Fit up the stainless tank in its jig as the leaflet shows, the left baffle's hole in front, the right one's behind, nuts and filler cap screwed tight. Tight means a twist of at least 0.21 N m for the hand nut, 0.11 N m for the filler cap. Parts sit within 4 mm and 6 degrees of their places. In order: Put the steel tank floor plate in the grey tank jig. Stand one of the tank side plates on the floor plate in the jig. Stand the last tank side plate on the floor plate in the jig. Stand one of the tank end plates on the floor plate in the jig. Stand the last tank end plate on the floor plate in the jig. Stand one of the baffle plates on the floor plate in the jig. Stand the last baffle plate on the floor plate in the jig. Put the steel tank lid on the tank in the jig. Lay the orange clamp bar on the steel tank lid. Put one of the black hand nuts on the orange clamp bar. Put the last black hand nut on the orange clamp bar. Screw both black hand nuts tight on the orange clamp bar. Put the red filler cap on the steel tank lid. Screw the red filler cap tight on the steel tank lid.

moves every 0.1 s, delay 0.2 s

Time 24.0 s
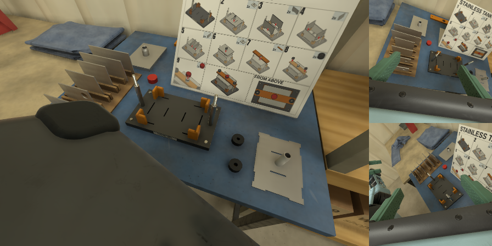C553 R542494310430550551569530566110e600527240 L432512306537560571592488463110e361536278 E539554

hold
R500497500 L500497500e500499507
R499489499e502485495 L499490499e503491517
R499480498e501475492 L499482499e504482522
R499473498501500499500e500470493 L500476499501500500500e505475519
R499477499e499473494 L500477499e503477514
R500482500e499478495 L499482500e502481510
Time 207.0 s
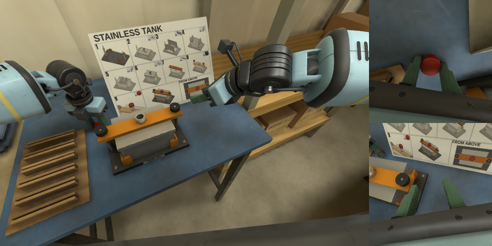C549 R512579346444568547565500576047e614533293 L423616344499600500600501491035e385549278 E495550

L502467499
L507459498
L514455495
L524457492500501500500
L532463489
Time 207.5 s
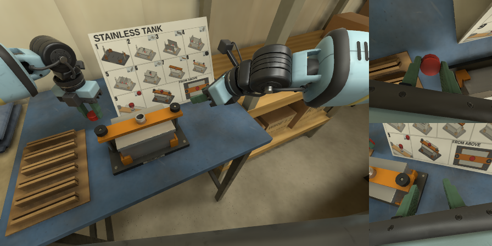C549 R512579346444568547565500576047e614533293 L425598344499600501600501491035e384541278 E495550

L540471486499502500500
L545479485499502500500
L548485484500502500500
L548487483e521488513
L545488484500502500500
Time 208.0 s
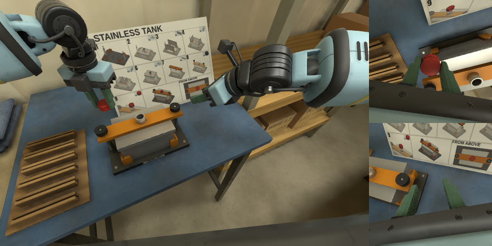C549 R512580346444568547565500576047e614533293 L445582337499600501599501489035e389533282 E495550

L541490486
L534495489
L526501491
L515507495500501500500
L506511498
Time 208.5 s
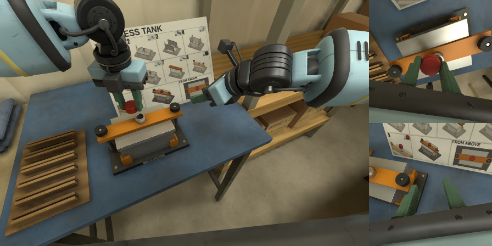C549 R512579346444568547565500576047e613533293 L466577329499600501599501487035e400528288 E495550

L501509499
hold
hold
hold
L499501501
L499503501
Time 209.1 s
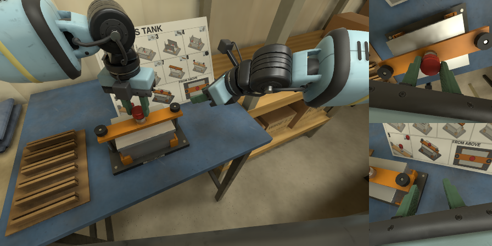C549 R512579346444568547565500576047e614533293 L469581328499600501599501486035e402530289 E495550

L500505500
L500505500
L500505500
L500505500
L500506500
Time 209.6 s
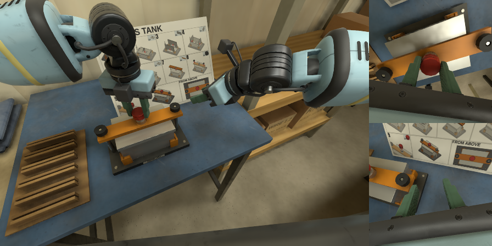C549 R512579346444568547565500576047e614533293 L469583328499600501599501486035e402531290 E495550

L500505500
L500504500
hold
hold
L499501500500522500500
L499501500500543500500
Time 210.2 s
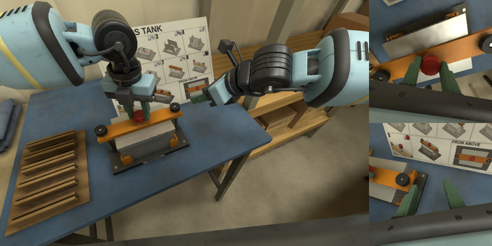C549 R512579346444568547565500576047e614533293 L469585328499600501599501486035e402532290 E495550

L499501500500551500500
L499501500500552500500e500501500
L499501500500552500500
L499501500500552500500
L499501501500552500500
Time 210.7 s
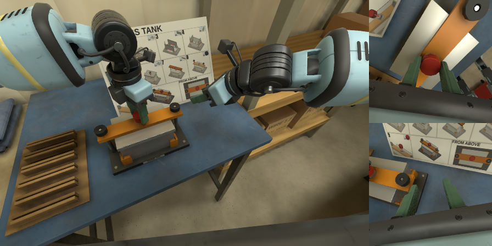C549 R512579346444568547565500576047e614533293 L469585328499600501566501425035e402534290 E495550

L499501501500553500500
L499501501500552500500e500500500
L499501501500552500500
L499501501500552501500
L499501501500552501500
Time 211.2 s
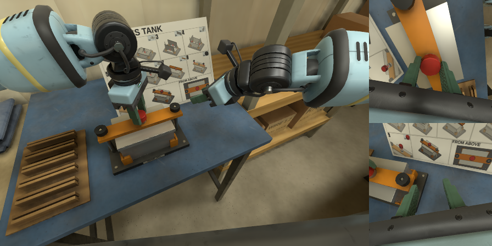C549 R512580347444568547565500576047e614533293 L469585328499600501475501403035e402535290 E495550

L499501501500552500500
L499501501500552500500
L499501501501552500500e500499500
L499501501501552500500
L499501501500552501500
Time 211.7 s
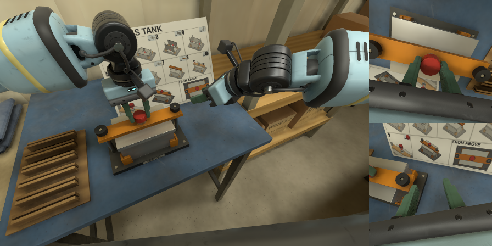C549 R512580347444568547565500576047e613533293 L469585328499600501406499466035e402537290 E495550

L499501501501552500500
L499501501501552500500
L499501501500549501500
L499501501500531500500
hold
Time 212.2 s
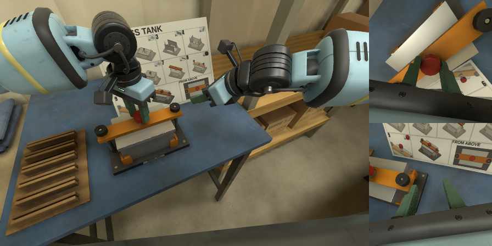C549 R512580347444568547565500576047e613533293 L469585328499600501419499559035e402537290 E495550

hold
hold
L499501501500500501514
L499501501500500501510
hold
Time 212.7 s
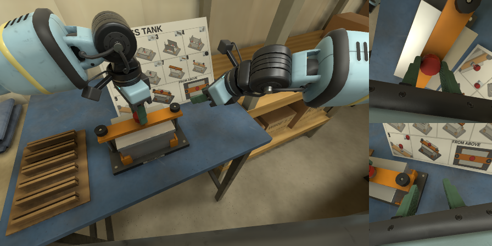C549 R512580347444568547565500576047e613533293 L469585328499600501439499579035e402538290 E495550

hold
L501500500501487500500e499496499
L501500500501466500500
L500500500500451499500
L500501500499445499500
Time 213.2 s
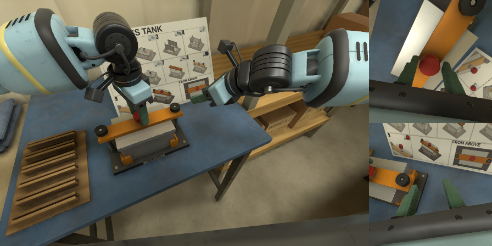C549 R512580347444568547565500576047e614533293 L469586329498600502428498569045e402537290 E495550

L500500500500445500500
L500500500500445500500
L500500500500445500500e500496500
L500500500500445500500
L500499500500445500500
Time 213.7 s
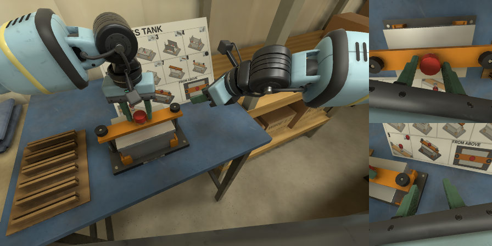C549 R512580347444568547565500576047e613533293 L469586329499600501403499476045e402537290 E495550

L500499500500445499500
L500500500500445499500
L500501499500446500500e499496499
L500500500500445500500
L500500500500445500500
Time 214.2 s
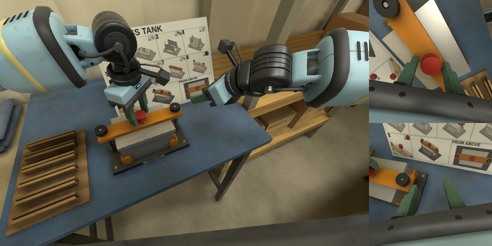C549 R512579346444568547565500576047e614533293 L469586328499600501471500404045e402536290 E495550

L500500500500445500500
L500500500500445500500
L501500500500445500500e501495500
L501500500500445500500
L500499500500446500500
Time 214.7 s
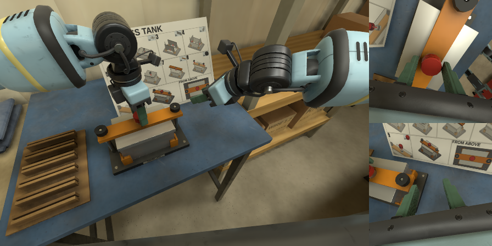C549 R512580347444568547565500576047e614533293 L469586328499600501567501426045e402534290 E495550

L500500500500445500500
L500500500500445500500
L500500500500445500500
L500500500500445500500e500493499
L500500500500445500500
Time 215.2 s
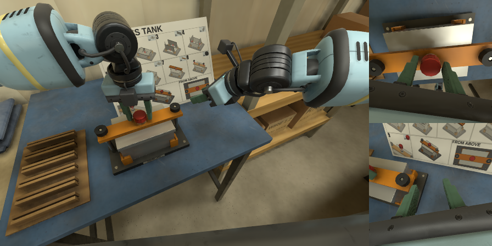C549 R512580346444568547565500576047e614533293 L469586328499600501598501519045e402533290 E495550

L500500500500445500500
L500501500500445500500
L500500500500446500500
L500500500500445500500
L500500500500457500500
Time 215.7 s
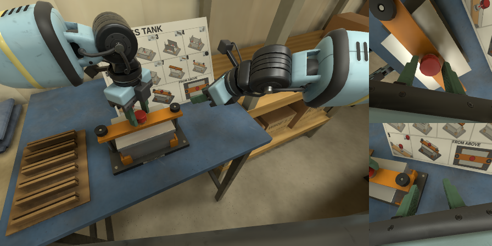C549 R512580347444568547565500576047e614533293 L469586328499600501534499594045e402530289 E495550

L500499500500479500500
hold
L500500500
L500500500500501500460
L500500500500501500460
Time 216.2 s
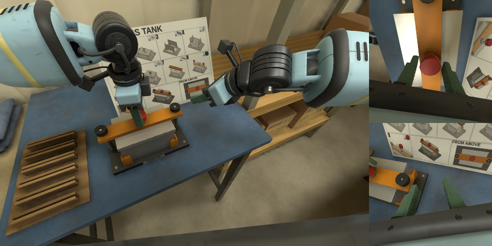C549 R512580347444568547565500576047e614533293 L469586328499600501486499599045e403529289 E495550

L500500500500500500460
L500500501500500500490
L500500501500512500490
L500500501500534500490
L500500501500550500500e500500500
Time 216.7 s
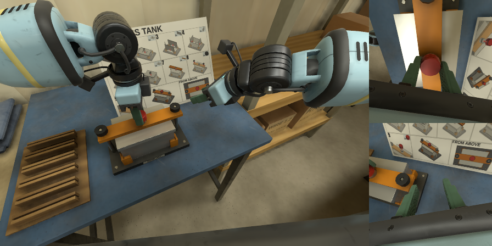C549 R512580347444568547565500576047e614533293 L469586328499600501488499599036e403530290 E495550

L500500501500554500500
L500500501500555500500
L500500501500555500500
L500500501500555500500
L500501501500555500500
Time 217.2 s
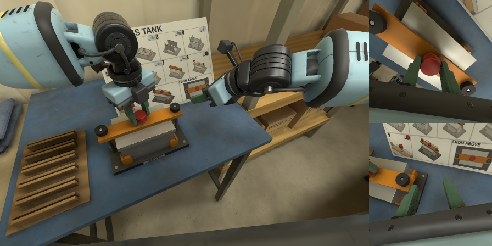C549 R512580347444568547565500576047e614533293 L469586328499600501572500569036e402531290 E495550

L499501501500555500500e498501499
L499501501500555500500
L499501501500555500500
L499501501501555500500
L499501501501555500500
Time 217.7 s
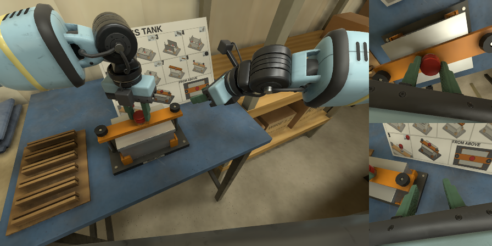C549 R512580347444568547565500576047e613533293 L469586328499600501596501474036e402533290 E495550

L499501501500555500500
L499501501500555501500e500500500
L499501501501554501500
L499501501500555500500
L499501501500555500500
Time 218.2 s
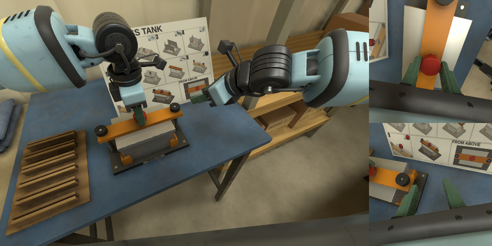C549 R512580347444568547565500576047e613533293 L469586328499600501527501404036e402534290 E495550

L499501501501555500500
L499501501501555500500
L499501501501555500500e500499500
L499501501501555500500
L499501501501555500500
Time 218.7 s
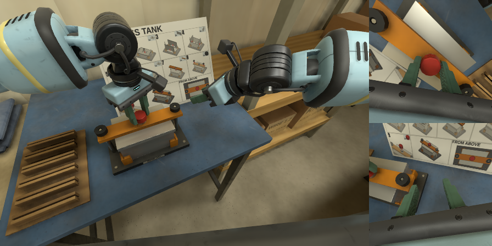C549 R512580347444568547565500576047e613533293 L469586328499600500431500427036e402536290 E495550

L499501501501555500500
L499501501501555500500
L499501501500554500500
L499501501500555500500e500499500
L499501501501555500500
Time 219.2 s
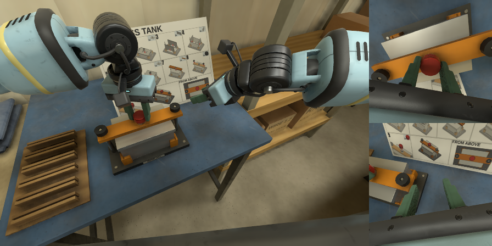C549 R512580347444568547565500576047e613533293 L469586328499600501402498521036e402537290 E495550

L499501501500542500500
L499501501500521500500
hold
hold
L499501501500499500515
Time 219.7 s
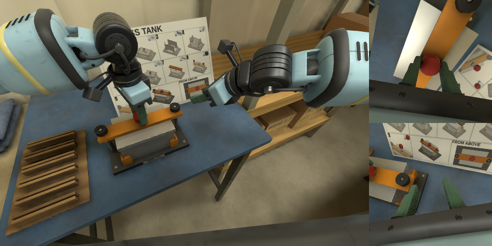C549 R512580347444568547565500576047e613533293 L469586328499600501439498579036e402537290 E495550

L499501501500499500509
hold
hold
L500500499500496500500
L500500500500477500500
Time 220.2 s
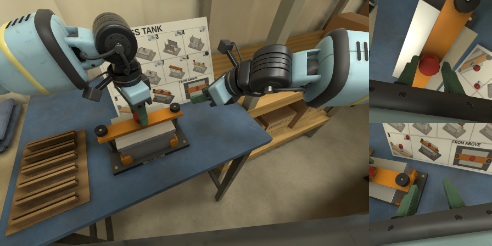C549 R512580346444568547565500576047e614533293 L469586329499600501439498579045e402537290 E495550

L500500500500457500500
L501500500500447500500
L501500500500445500500
L500500500500445500500e499495499
L500500500500445500500
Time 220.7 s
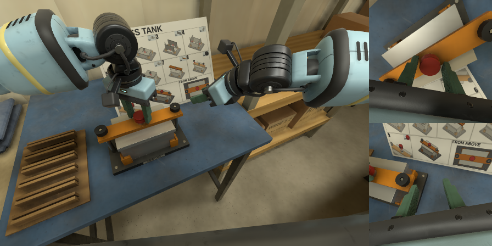C549 R512580346444568547565500576047e614533293 L469586328499600501404498527045e402537290 E495550

L500499500500446500500
L500500500500445500500
L500500500500445500500
L500500500500445499500
L500500500500445499500
